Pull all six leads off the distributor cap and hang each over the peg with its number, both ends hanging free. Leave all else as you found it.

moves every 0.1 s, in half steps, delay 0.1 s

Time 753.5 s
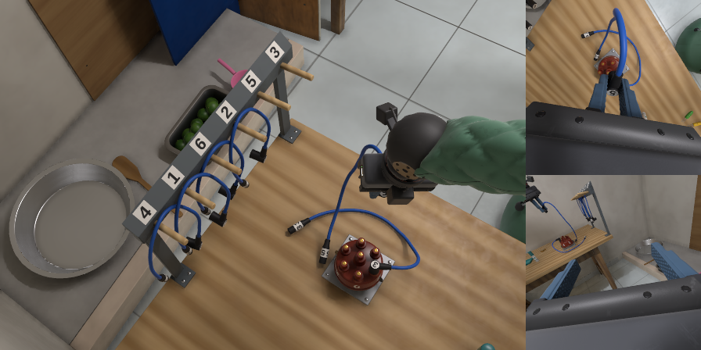C564 R613754516413507452453510587110e771810537 L527725347486598516599514506019e627604283

L499422517527470500500e537538449
L498422515527472500500e535522467
L498422515526472498500
L499424517526472498500e529524473
L499422520527472500500e527538464
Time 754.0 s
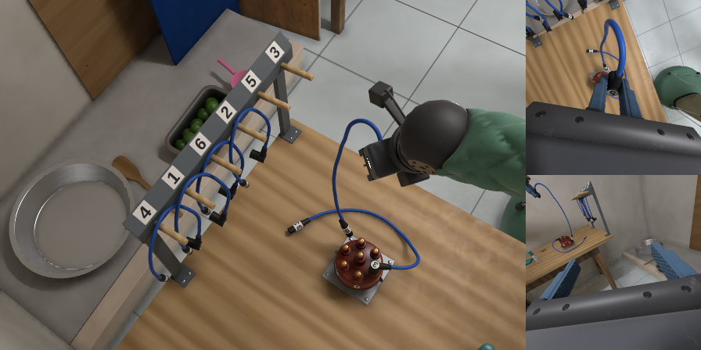C564 R613754515413507452453510587110e772809537 L526705351480592534593507536019e639610273

L498424518527472500500e522526474
L496426525526470498500e516514485
L495428535526470498500e505524482
L493438548525472501500e496516490
L491448558525472501500
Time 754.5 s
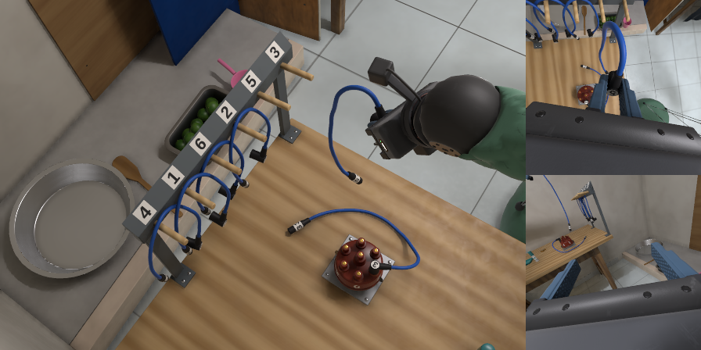C564 R613754515413507452453510587110e771810537 L524685357470582549580493560019e647617266

L489466568527472500500
L489484570527472500500
L484504567527472500500
L481520564527470500500
L480536552525472501500
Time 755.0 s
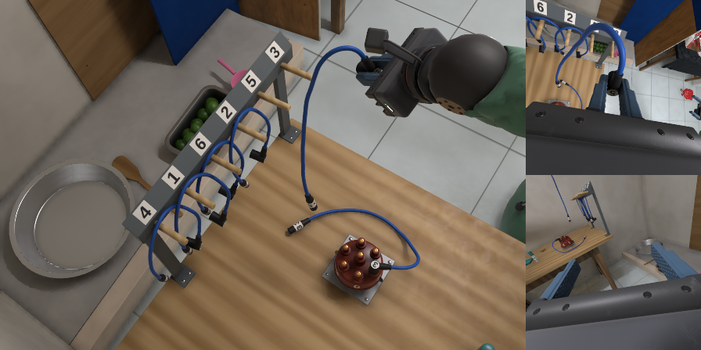C564 R613754516413507452453510588110e771809537 L520679375456569557561476576019e643610272

L479546542525472501500
L476552530527472500500
L475558523524472499500
L472572520518478499500
L471586522513484499500
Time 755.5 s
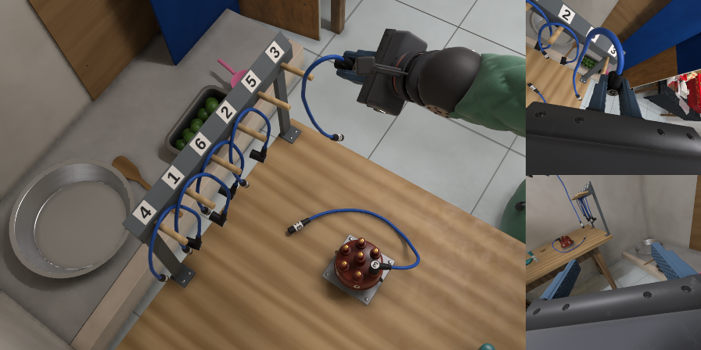C564 R613754515413507452453510588110e771809537 L512692386441556558539456581019e631601284

L468596522
L470592520
L483554511
L498512504
L508494500
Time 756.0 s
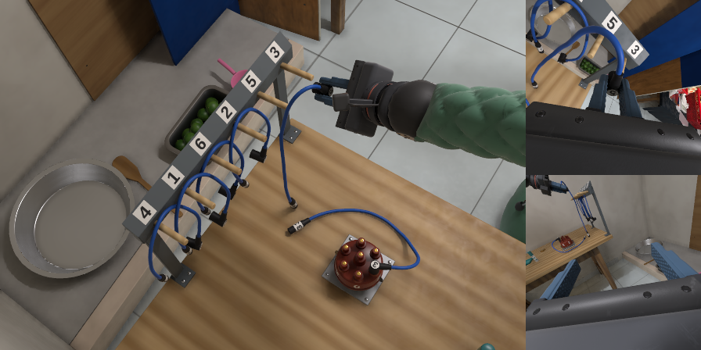C564 R612754515413507452453510587110e771809537 L503715391438553557533451581019e609606291

hold
L503496500501500501500
hold
L500498500
hold
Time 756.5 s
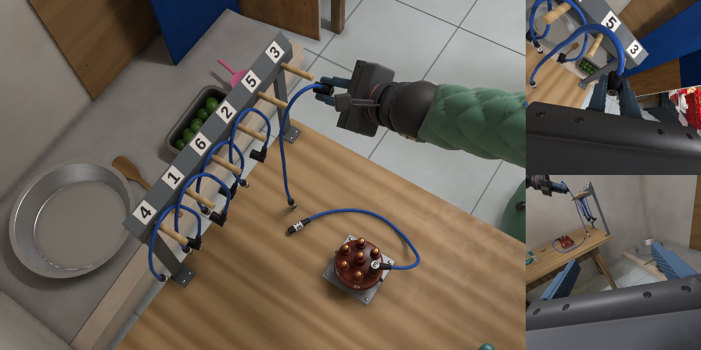C564 R613754516413507452453510588110e772809537 L504715391437552558533451581019e609607291

hold
hold
hold
hold
hold
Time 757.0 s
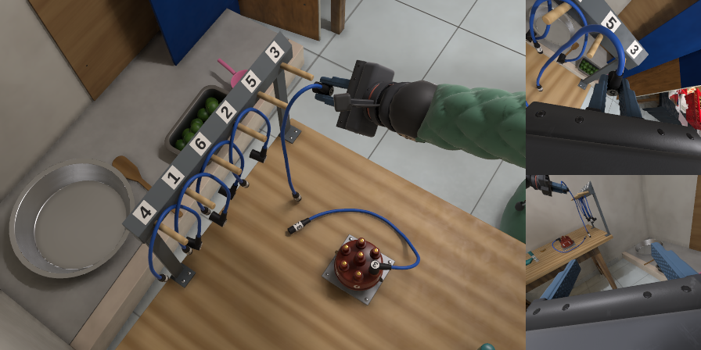C564 R613754516413507452453510587110e772809537 L504715391437552558533451581019e609606291

hold
hold
hold
hold
hold
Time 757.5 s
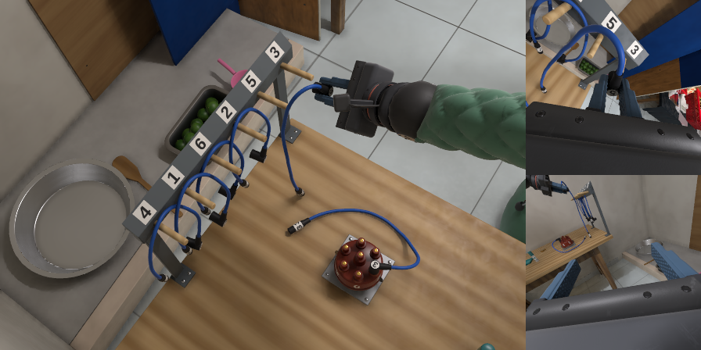C564 R613754515413507452453510587110e772809537 L504715391437552558533451581019e609606291

hold
hold
hold
hold
hold
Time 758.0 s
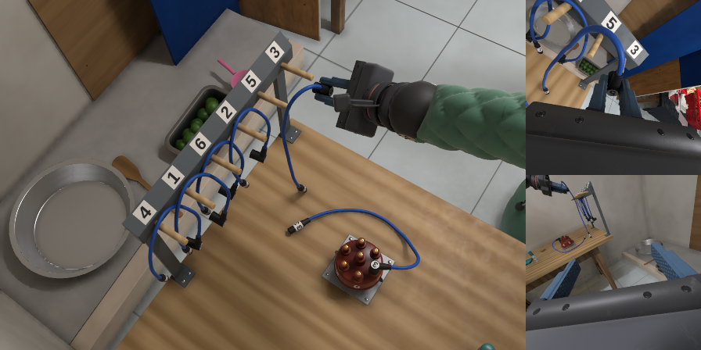C564 R613754515413507452453510587110e772809537 L504715391437552558533451581019e609606291

hold
hold
hold
hold
hold
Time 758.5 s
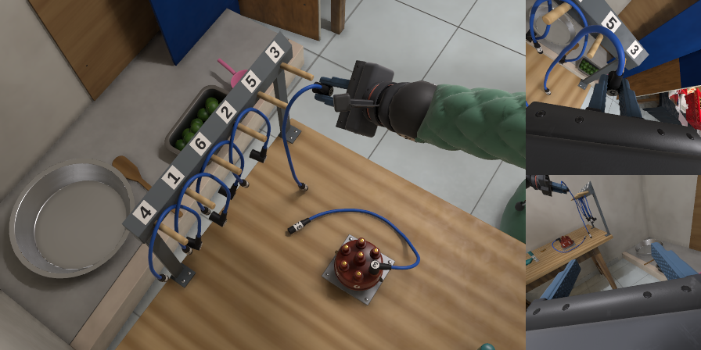C564 R613754515413507452453510587110e772809537 L504715391437552558533451581019e609606291

hold
hold
hold
hold
hold
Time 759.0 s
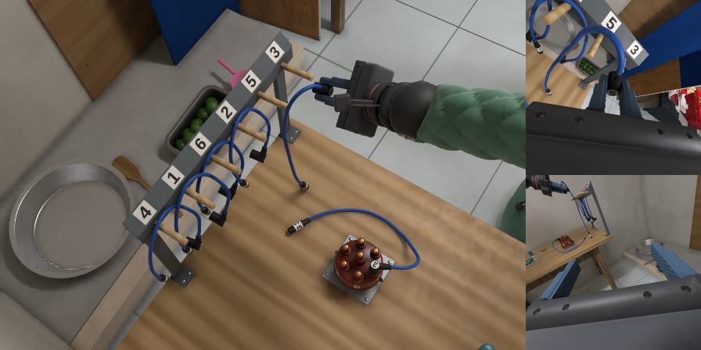C564 R613754515413507452453510587110e772809537 L504715391437552558533451581019e609606291

hold
hold
hold
hold
hold
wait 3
